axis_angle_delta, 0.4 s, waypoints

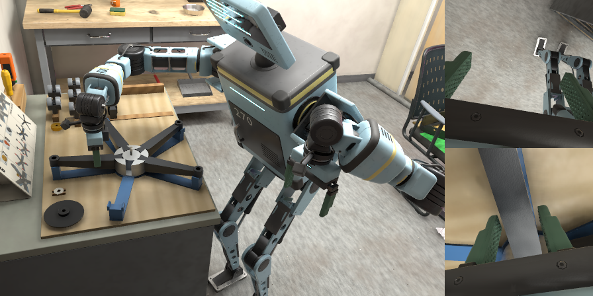R 569 -251 69, 0 0 -100, -33 -94 0, 47. L 298 398 275, 0 0 -100, 0 -100 0, 110. Base. Camera 957 823 930, -54 -61 -58, -79 60 9

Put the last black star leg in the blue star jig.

right position: -0.1 0.0 -0.8; rotation: -0.11 -0.97 -0.21 0.2
left position: 0.0 0.0 0.0
